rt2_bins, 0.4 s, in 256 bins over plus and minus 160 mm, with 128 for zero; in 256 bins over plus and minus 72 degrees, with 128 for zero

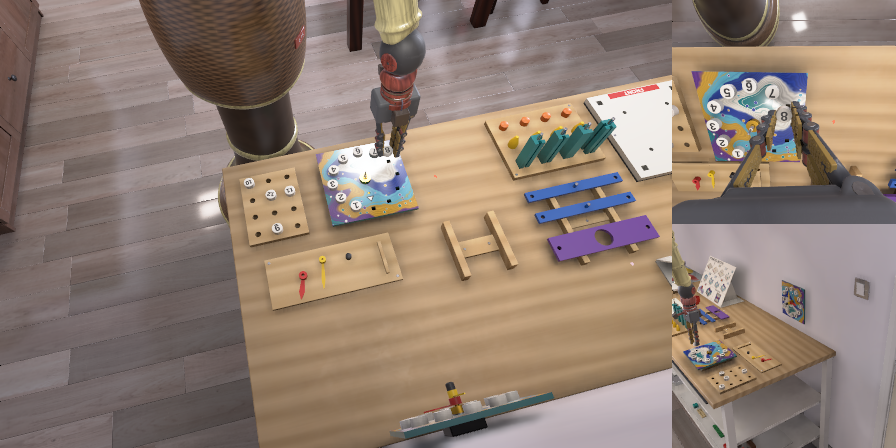R 507 -203 87, 0 -1 -100, 81 58 -1, 24. Base. Camera 617 -806 884, -18 41 -89, 94 34 -3

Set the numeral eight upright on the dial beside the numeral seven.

0 130 128 115 128 128 128 225 128 128 128
